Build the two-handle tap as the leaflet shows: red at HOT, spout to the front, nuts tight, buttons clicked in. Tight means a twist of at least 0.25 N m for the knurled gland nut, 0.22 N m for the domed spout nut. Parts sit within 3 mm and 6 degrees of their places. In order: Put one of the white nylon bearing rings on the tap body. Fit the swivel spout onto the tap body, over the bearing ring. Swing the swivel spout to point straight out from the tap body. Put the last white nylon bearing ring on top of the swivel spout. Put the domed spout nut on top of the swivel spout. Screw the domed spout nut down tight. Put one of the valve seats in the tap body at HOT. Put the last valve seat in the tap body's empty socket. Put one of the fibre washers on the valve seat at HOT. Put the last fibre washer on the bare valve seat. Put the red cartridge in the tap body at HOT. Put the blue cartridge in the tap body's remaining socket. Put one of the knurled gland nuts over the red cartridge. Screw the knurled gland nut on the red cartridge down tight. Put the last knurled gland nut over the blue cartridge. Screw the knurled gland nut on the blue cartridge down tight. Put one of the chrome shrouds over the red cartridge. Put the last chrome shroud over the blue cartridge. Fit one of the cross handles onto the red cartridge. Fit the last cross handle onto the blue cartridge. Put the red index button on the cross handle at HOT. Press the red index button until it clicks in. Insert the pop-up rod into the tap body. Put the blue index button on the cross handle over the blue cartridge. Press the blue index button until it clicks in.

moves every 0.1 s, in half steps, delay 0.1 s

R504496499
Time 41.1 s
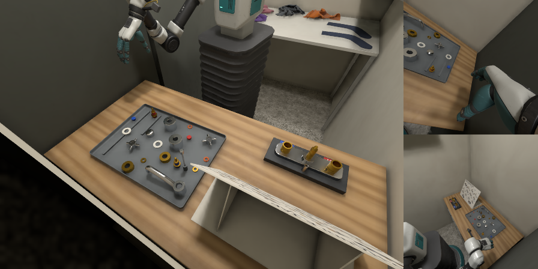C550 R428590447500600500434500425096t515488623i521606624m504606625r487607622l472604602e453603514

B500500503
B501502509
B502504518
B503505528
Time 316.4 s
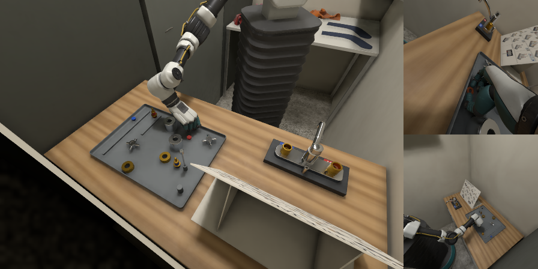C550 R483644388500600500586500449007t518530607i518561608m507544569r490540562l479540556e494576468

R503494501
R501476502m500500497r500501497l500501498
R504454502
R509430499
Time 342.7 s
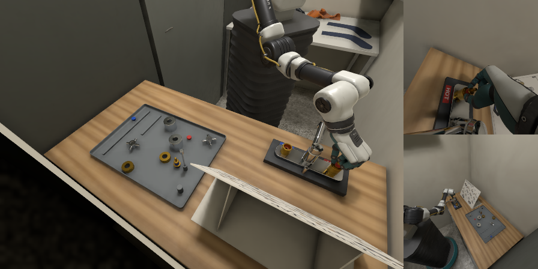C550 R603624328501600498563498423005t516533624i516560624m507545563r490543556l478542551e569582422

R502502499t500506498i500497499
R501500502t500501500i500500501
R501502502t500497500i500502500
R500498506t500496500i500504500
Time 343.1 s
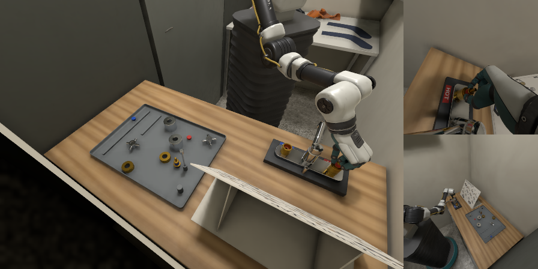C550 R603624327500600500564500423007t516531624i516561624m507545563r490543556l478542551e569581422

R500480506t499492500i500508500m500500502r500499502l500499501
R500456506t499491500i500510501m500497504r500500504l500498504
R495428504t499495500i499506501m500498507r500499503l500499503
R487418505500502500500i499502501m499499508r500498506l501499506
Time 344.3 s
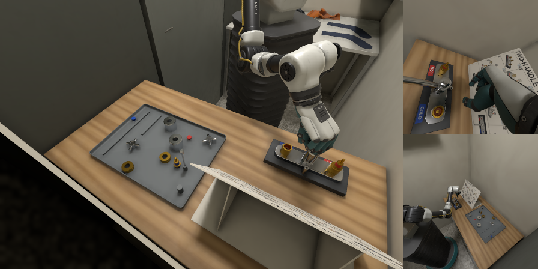C550 R569603331500600501553500415018t515523624i515571625m506543574r490540566l479539559e547586422

R384496514501514502500
R384498514502514499500
R382498513502514499500
R382496513500514500500
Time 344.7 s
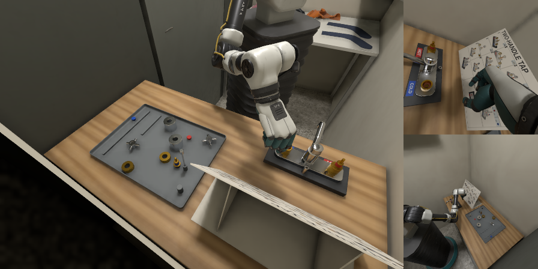C550 R545603334500600501544501410019t515523624i515571625m506543574r490540566l479539559e523585426

R384496514500512500500
R382496515500514500500
R382496515500514500500
R382496515500514500500
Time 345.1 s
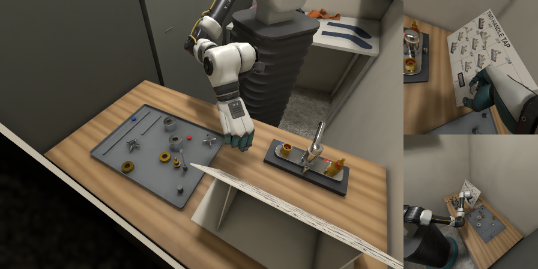C550 R521603336500600501535501406019t515523624i515571625m506543574r490540566l479539559e498575433

R382496513501514502500
R382498513501514502500
R384500512500514500500
R384504512500514500500
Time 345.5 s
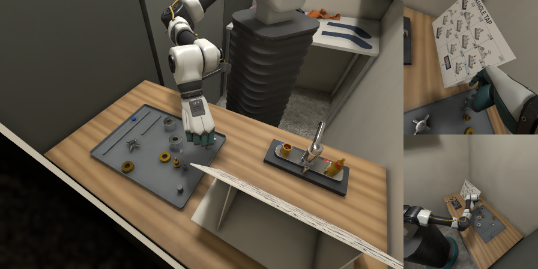C550 R496603338500600502526502403019t515523624i515571625m506543574r490540566l479539559e479556440

R394524511500512500500
R408552510501512502500
R437580509
R468590507500504500500
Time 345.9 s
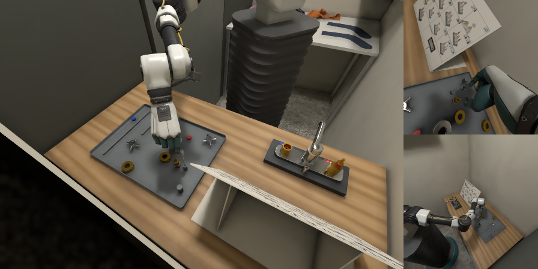C550 R475611340500600502517502402019t515523624i515571625m506543574r490540566l479539559e474546442

R493574504
R501550504
R503524501
R503512503501500502500
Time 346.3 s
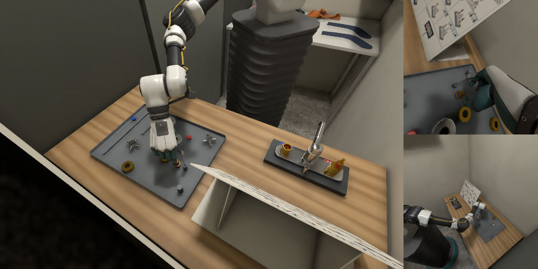C550 R473625341501600502517502401019t515523624i515571625m506543574r490540566l479539559e481561441

R503502501
hold
hold
R503496503
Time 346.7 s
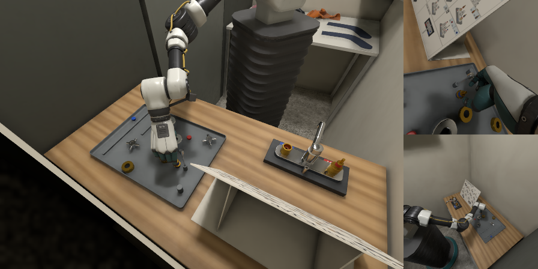C550 R473626340500600503517502401019t515523624i515571625m506543574r490540566l479539559e482562441

hold
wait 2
R503506503498496501500
R503516503496492501500
R505528502496490499500
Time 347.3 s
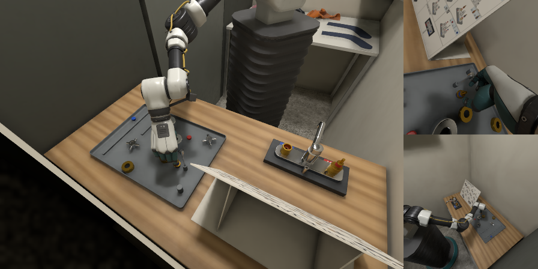C550 R473627341500600502517502402019t515523624i515571625m506543574r490540566l479539559e482562441

R505534502496488499500
R503534503
R503524501
R503512501
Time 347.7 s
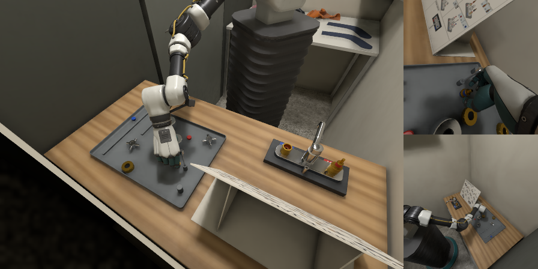C550 R473634341500600500524500403019t515523624i515571625m506543574r490540566l479539559e485566440

hold
hold
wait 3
R503494503
hold
